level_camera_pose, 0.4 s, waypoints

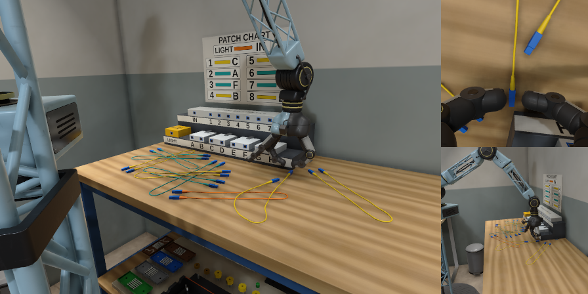R 206 309 827, -3 100 1, -86 -3 51, 17, tips 0 -21 158, 30 123 159, 0 18 160, -30 125 157. Base. Camera 347, -1 28 96, 100 4 0
R552577457497600501414497551017t500500500i500500500m500500500r500500500 B500500500

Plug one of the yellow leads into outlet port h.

R550585454495600503414494551007t500505500i500502498m500495500
